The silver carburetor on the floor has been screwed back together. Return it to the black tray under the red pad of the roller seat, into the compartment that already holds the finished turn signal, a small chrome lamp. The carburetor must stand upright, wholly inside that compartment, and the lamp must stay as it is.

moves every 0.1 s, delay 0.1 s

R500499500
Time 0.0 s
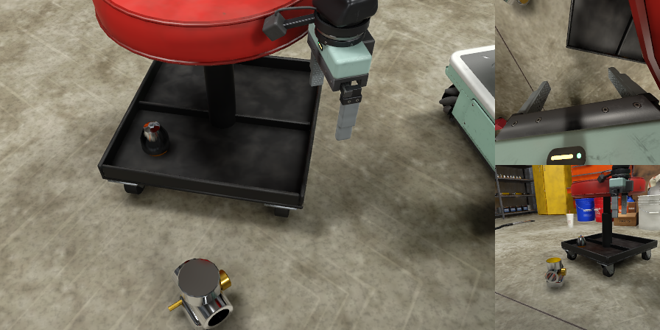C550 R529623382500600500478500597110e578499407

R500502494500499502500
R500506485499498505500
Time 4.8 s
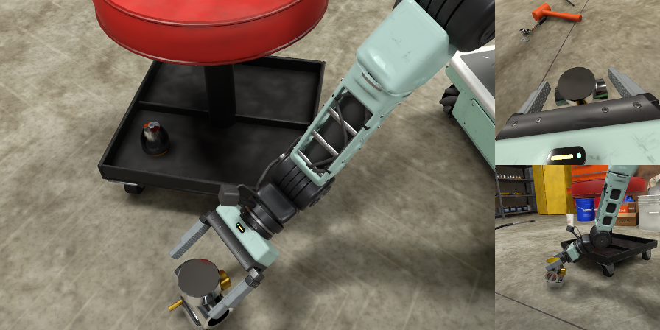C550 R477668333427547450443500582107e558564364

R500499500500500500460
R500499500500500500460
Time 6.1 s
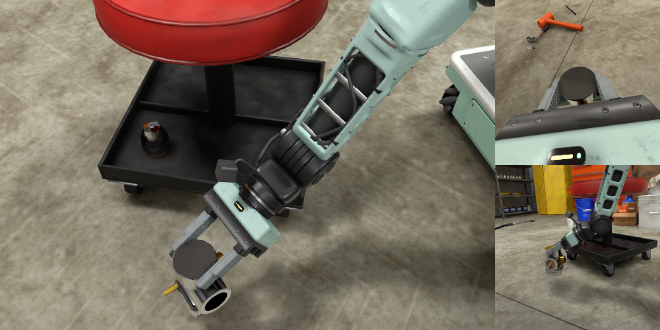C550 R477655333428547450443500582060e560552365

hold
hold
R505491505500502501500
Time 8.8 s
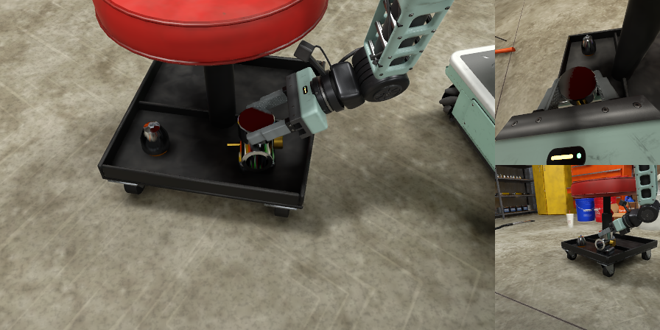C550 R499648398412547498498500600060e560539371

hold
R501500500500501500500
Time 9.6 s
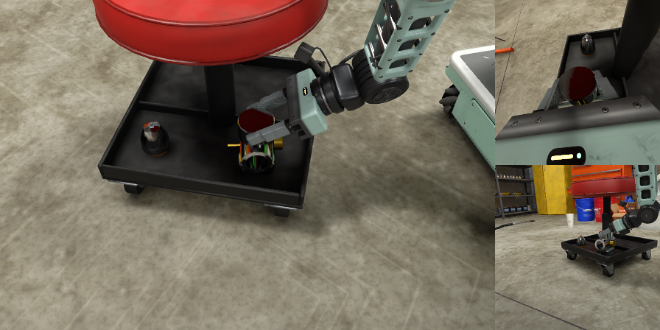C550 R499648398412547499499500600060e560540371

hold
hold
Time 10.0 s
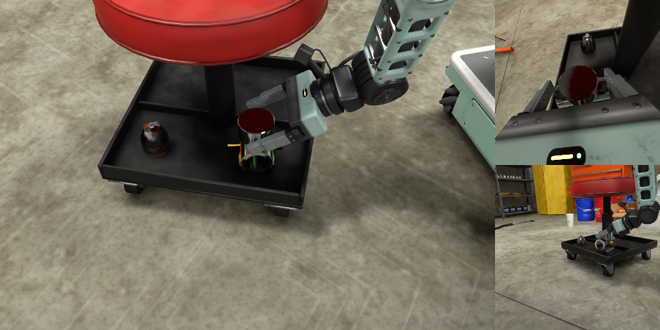C550 R498648398412547499499500600096e560541371

R511493501
R520490500
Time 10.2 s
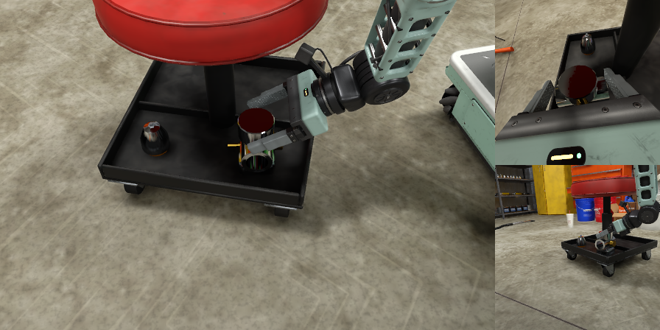C550 R499648398412547499499500600096e560540371

R529487500
R536485500
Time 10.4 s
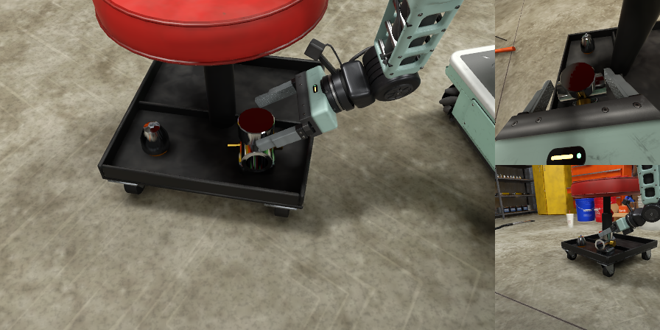C550 R504646398412547499499500600096e561539370

R543483500e515488490
R545484500e515491488
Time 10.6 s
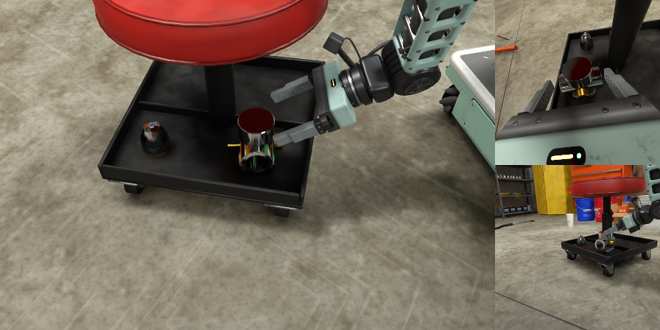C550 R512643398412547499499500600096e564536369

R540487501
R525492500
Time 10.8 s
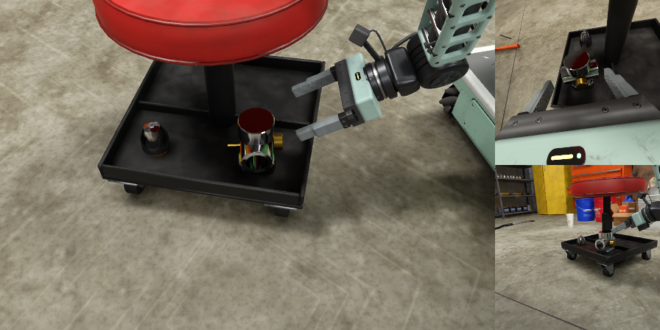C550 R521640398412547499499500600096e567534367

hold
R502499500
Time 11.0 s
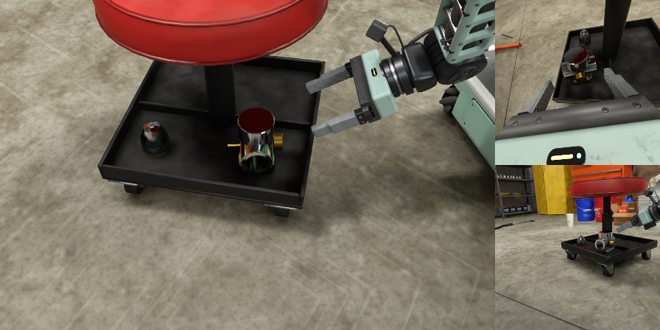C550 R525639398412547499499500600096e568533365

hold
hold
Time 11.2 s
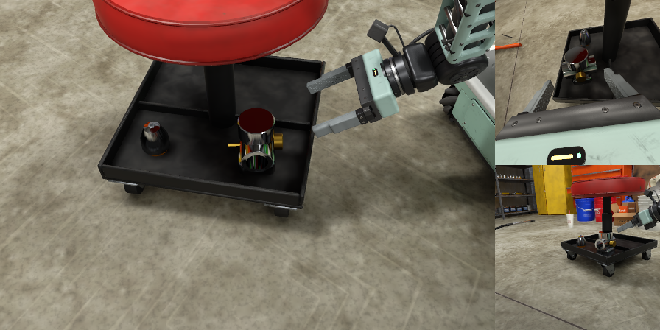C550 R525639398412547499499500600096e569533365

hold
hold
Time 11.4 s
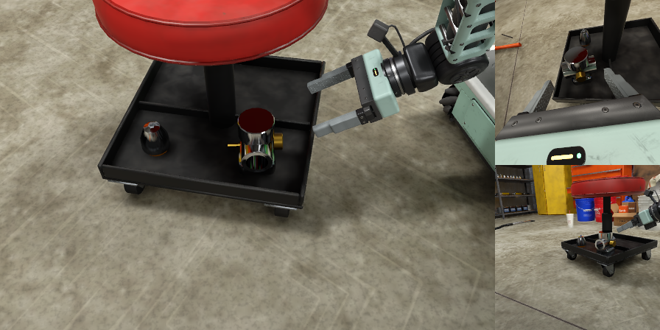C550 R525639398412547499499500600096e569533365

hold
hold
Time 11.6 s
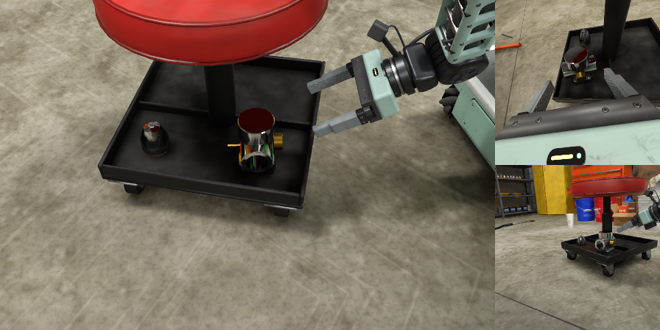C550 R525639398412547499499500600096e569533365

hold
hold
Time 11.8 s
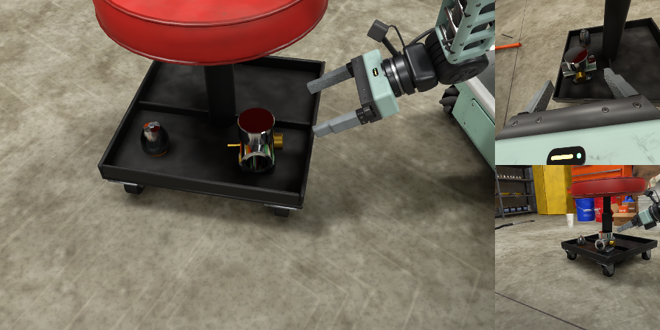C550 R525639398412547499499500600096e569533365

done
